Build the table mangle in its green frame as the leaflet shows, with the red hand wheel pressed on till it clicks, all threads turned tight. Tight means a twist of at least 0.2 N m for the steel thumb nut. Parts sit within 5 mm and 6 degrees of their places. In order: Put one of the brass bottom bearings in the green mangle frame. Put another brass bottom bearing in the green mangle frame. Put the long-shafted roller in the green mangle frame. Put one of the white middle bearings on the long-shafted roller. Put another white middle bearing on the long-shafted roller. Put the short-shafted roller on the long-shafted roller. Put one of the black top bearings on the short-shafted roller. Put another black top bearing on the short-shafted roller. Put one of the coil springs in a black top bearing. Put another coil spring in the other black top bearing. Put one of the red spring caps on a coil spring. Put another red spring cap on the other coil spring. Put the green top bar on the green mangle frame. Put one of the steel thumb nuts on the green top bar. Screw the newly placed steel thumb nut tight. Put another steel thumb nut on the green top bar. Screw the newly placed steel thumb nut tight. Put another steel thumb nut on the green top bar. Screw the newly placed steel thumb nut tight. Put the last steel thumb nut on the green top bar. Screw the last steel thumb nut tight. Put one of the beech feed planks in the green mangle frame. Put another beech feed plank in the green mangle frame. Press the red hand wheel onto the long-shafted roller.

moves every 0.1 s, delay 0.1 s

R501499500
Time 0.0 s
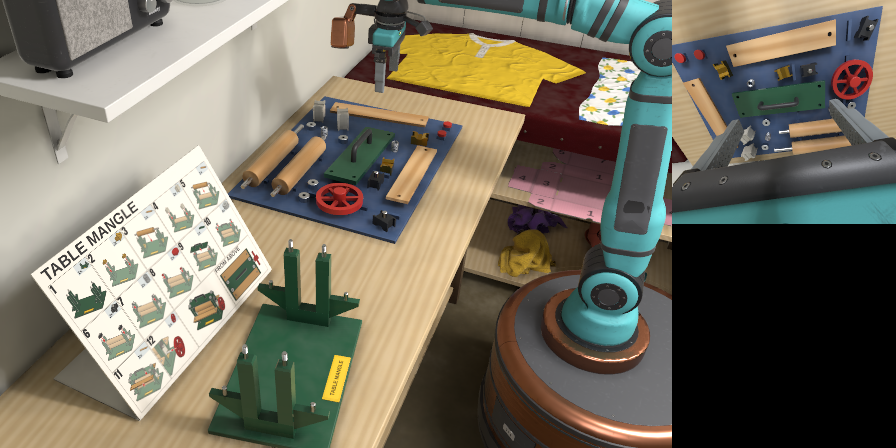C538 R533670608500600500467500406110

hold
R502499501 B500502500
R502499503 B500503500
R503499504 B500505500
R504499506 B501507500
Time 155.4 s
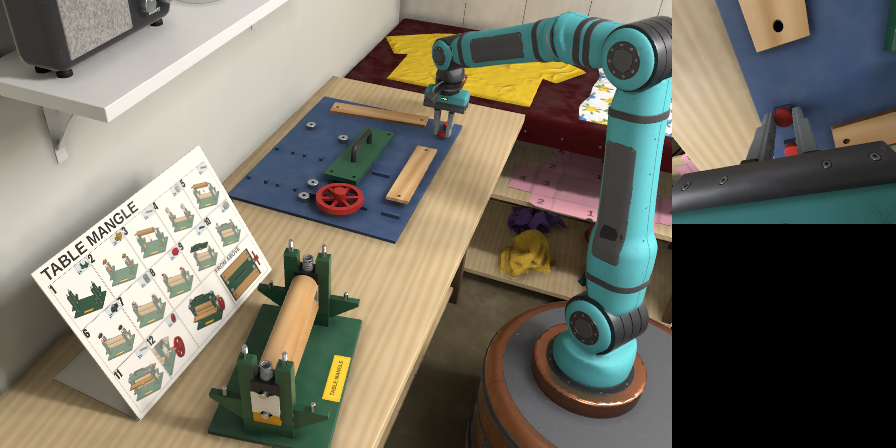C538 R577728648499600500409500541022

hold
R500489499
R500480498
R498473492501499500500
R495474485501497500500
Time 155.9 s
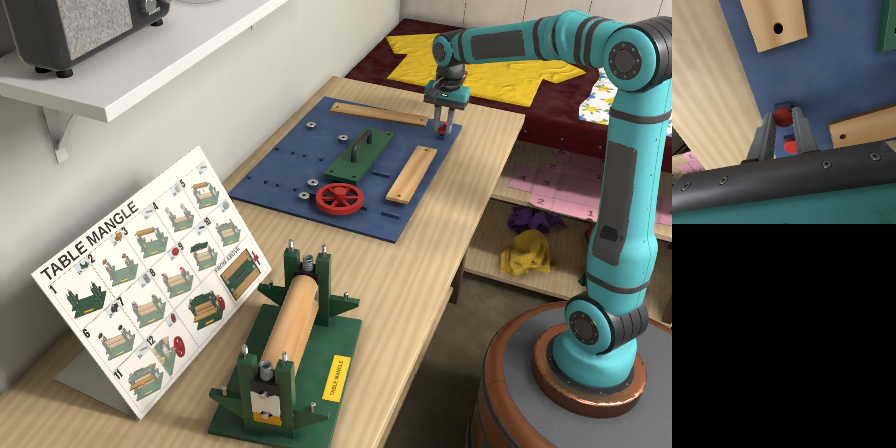C538 R577724648499600500409499541022

R488474471500495500500
R483473459500493500500
R478472447499491500500
R477472443500490500500
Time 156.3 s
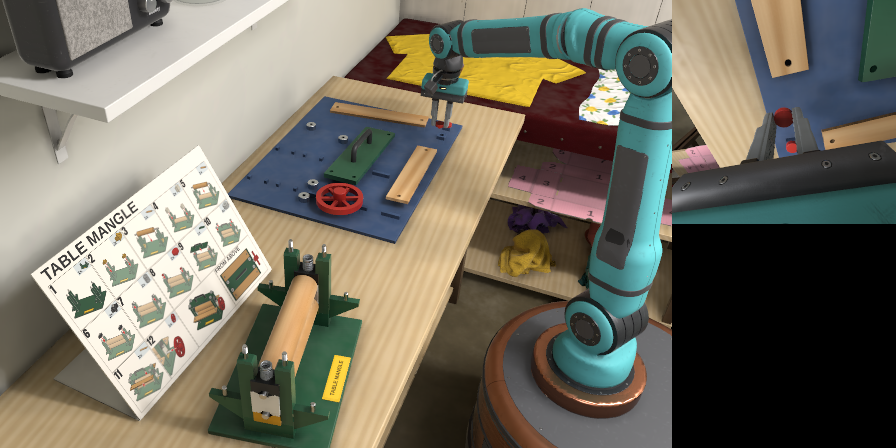C538 R571714635500600501406500533022

R476474441499490500500
R475475440500489500500
R475477439499488501500
R474478439499488501500
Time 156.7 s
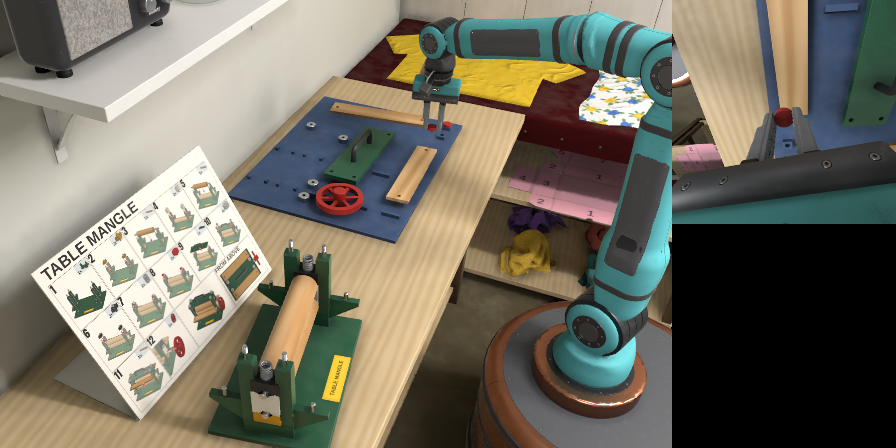C538 R563706617500600501402500522022

R475479439499487501500
R474480439499487500500
R474481438499486500500
R474482438499486500500
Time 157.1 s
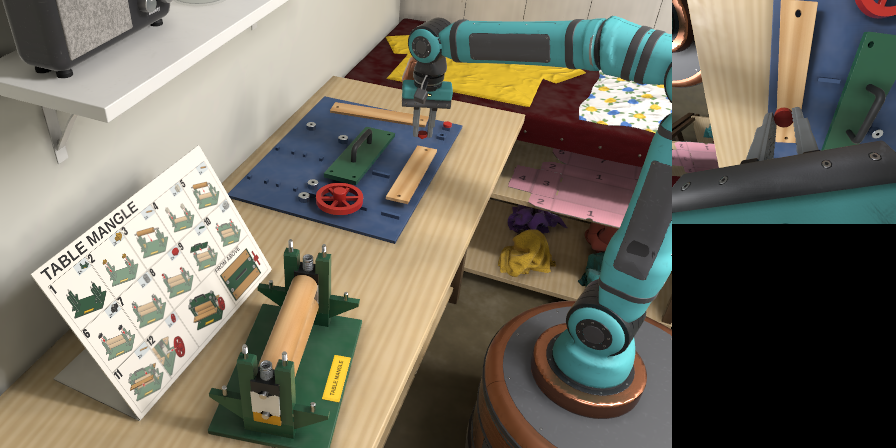C538 R553698593500600500400500504022

R474483438499486501500
R474483438499486501500
R474484438499485501500
R474484438499485500500
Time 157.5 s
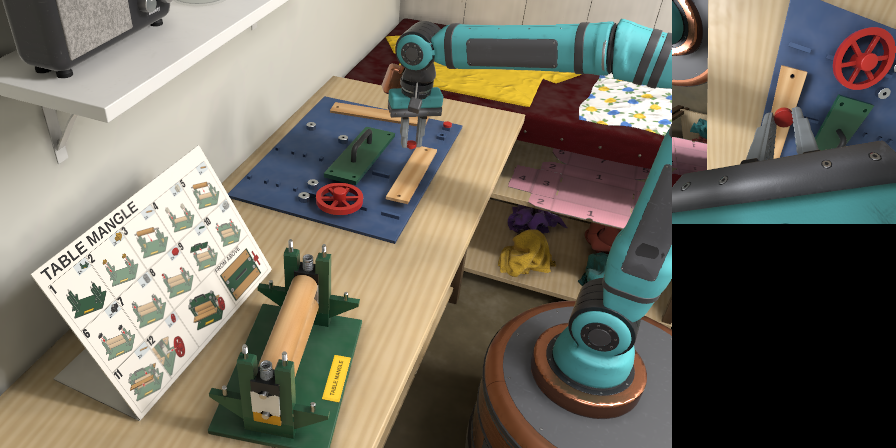C538 R545693573500600500401500489022

R474485437499484500500
R473486437499484500500
R473487437499484501500
R474487438499485501500
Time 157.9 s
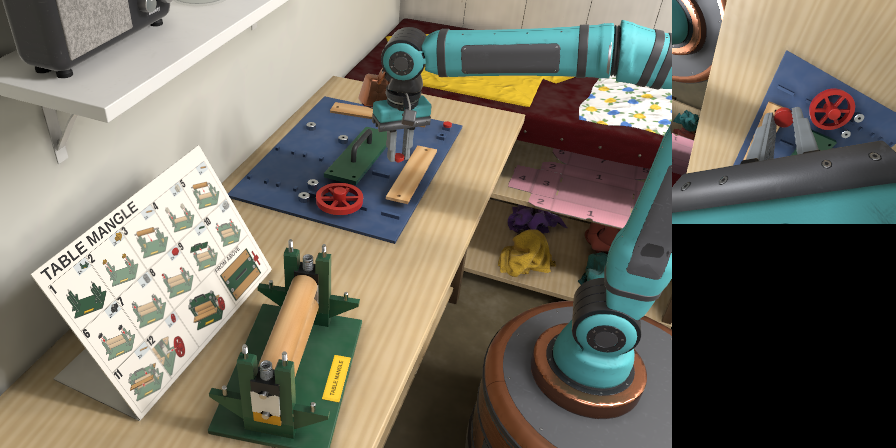C538 R536688551500600500405500470022

R474487438499485501500
R473488437499484500500
R473489437499484500500
R473490437499484500500
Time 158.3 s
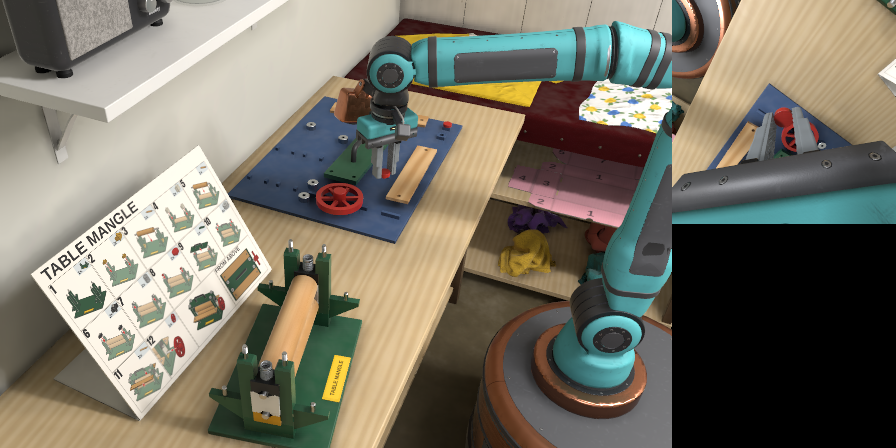C538 R526684529500600500412500452022

R473491437499484500500
R473492437499484500500
R473492437499485500500
R473492437499485501500
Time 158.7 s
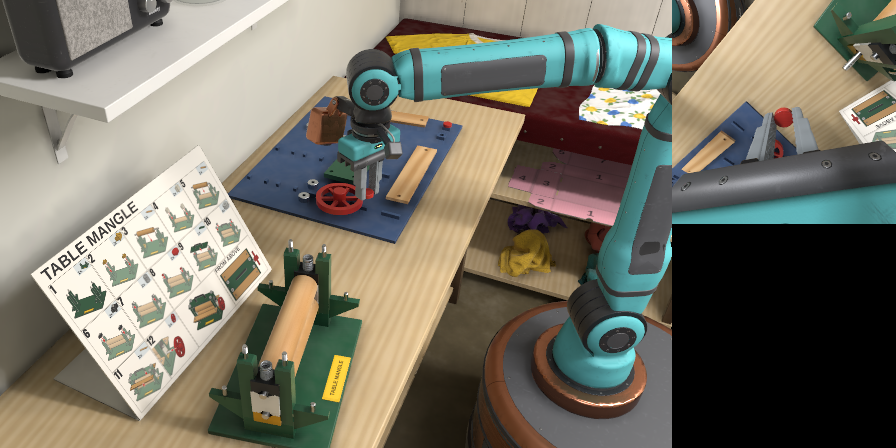C538 R517681507500600500424500436022

R473493437499485501500
R473494437499485500500
R473495437499485500500
R473495437499486500500
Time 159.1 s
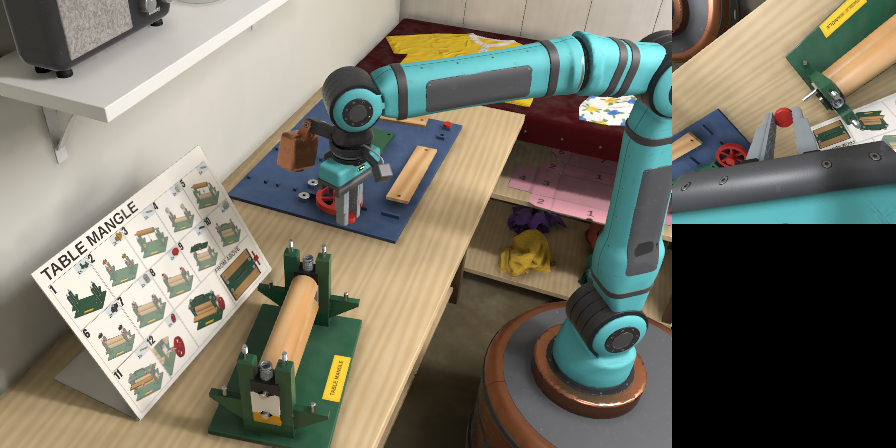C538 R508679485500600500437500423022

R473496437499486500500
R473497437499487500500
R473499437499487500500
R473499437499487500500
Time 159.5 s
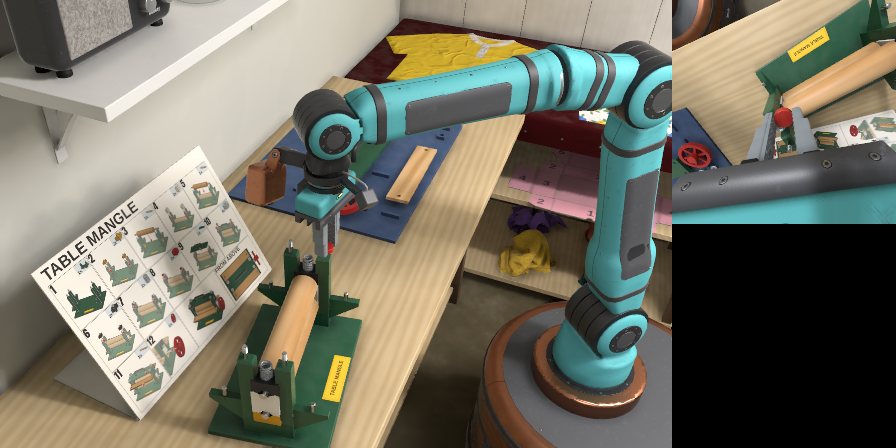C538 R498678462500600500451500413022

R473500438499488501500
R473501438499488501500
R474503438499489500500
R475505438500490500500
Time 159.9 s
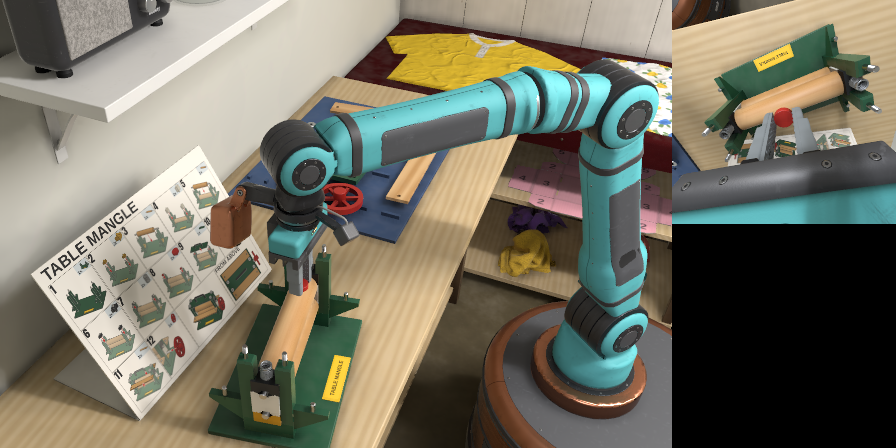C538 R487678437500600500466500406022

R476508441500491500500
R478510447500492500500
R483511460499494500500
R489511474499496500500
